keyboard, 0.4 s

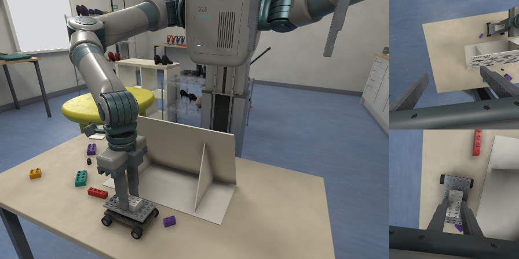R -162 433 475, 0 100 0, 39 0 92, 31. L 181 34 466, 0 100 0, -92 0 39, 128. Base. Camera 1249, 1 42 91, 100 -3 0

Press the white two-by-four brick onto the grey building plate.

R> z11
